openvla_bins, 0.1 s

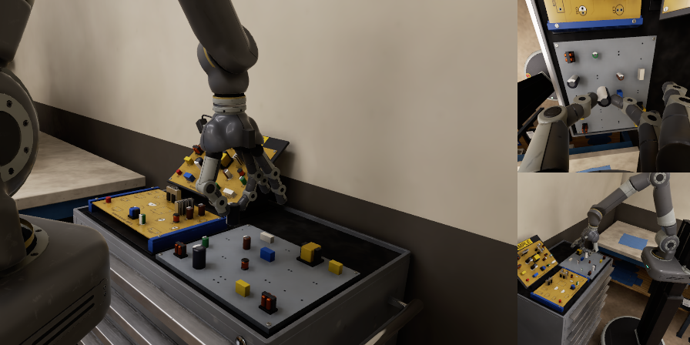R -50 58 781, 1 95 30, 78 -20 59, 19, tips 0 -21 175, 30 106 171, 0 21 178, -30 98 175. Base. Camera 378, 5 -96 -26

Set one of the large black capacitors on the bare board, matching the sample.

113 123 144 129 108 122 7 128 128 128 128 128 128 128 128 128 128 127 128 128 128 128
